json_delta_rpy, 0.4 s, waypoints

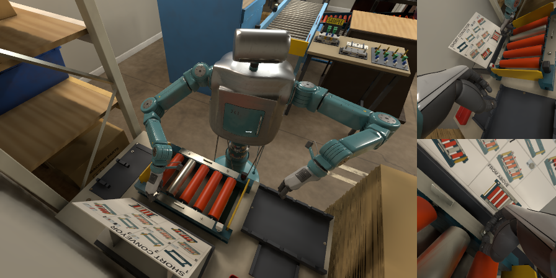R 583 -285 70, 1 -1 -100, 98 -18 1, 1, tips 14 35 106, 19 58 107, 6 44 72. L 479 240 248, 0 -1 -100, -71 70 -1, 20, tips 15 -29 125, 21 -64 125, 4 -64 125. Base. Camera 897 58 941, -62 -20 -76, -31 95 1

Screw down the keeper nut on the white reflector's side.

{"right": {"position": {"x": 0.5, "y": 3.0, "z": -0.4}, "rotation": {"roll": 0.1, "pitch": -0.1, "yaw": 0.1}, "grip": 0.06, "thumb": {"thumb_x": 4.7, "thumb_y": -3.5, "thumb_z": -0.9}, "index": {"index_x": -1.8, "index_y": 5.1, "index_z": -0.2}, "middle": {"middle_x": 0.0, "middle_y": 0.0, "middle_z": -0.6}}, "left": {"position": {"x": 0.3, "y": 0.5, "z": -0.3}, "thumb": {"thumb_x": -0.1, "thumb_y": 0.4, "thumb_z": -0.4}, "index": {"index_x": 0.0, "index_y": 0.1, "index_z": 0.0}, "middle": {"middle_x": 0.0, "middle_y": 0.1, "middle_z": 0.0}}, "base": {"forward": 0.1, "left": 0.2, "turn_left": 0.0}}
